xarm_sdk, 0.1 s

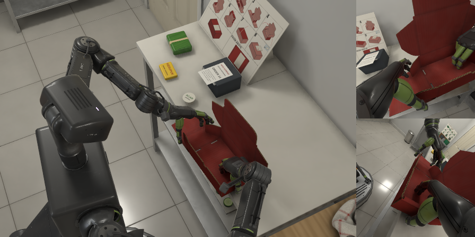R 479 -12 866, 1 2 -100, -14 99 1, 71, tips 15 4 124, 23 92 125, 7 88 124, -10 40 66, -21 39 59. L 419 198 891, 18 -40 -90, -98 -17 -12, 96, tips 15 8 124, 21 -128 109, 4 -113 122, -13 -95 121, -28 -104 103. Base. Camera 89 -696 2244, 18 58 -80, 95 -32 -2
right.set_servo_cartesian([479.3, -11.8, 865.7, 179.2, 0.6, -172.1])
right.set_gripper_position(631)
right.move_thumb(14.9, 3.6, 124.2)
right.move_index(22.6, 91.9, 124.8)
right.move_middle(7.0, 87.9, 124.2)
right.move_ring(-9.7, 40.1, 65.9)
right.move_little(-21.5, 38.9, 59.5)
left.set_servo_cartesian([418.8, 198.0, 890.7, -172.6, -25.2, -83.3])
left.set_gripper_position(850)
left.move_thumb(14.8, 7.6, 124.1)
left.move_index(21.1, -127.5, 108.9)
left.move_middle(3.8, -112.7, 121.7)
left.move_ring(-12.6, -94.6, 121.5)
left.move_little(-27.9, -103.8, 102.5)
base.move(0.0, 0.0, 0.0)

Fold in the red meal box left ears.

right.set_servo_cartesian([477.4, -13.5, 848.8, 182.0, -0.3, -172.1])
right.set_gripper_position(685)
right.move_thumb(14.5, 4.6, 124.5)
right.move_index(23.6, 91.9, 125.4)
right.move_middle(6.0, 99.6, 127.2)
right.move_ring(-9.7, 40.1, 65.7)
right.move_little(-21.3, 38.9, 59.6)
left.set_servo_cartesian([419.1, 198.9, 889.3, -172.5, -25.0, -82.3])
left.move_thumb(14.6, 1.7, 124.4)
left.move_index(21.0, -127.7, 109.0)
left.move_middle(3.9, -112.5, 121.7)
left.move_ring(-12.6, -96.8, 121.0)
left.move_little(-27.9, -106.6, 100.6)
base.move(-0.2, 0.0, 0.0)
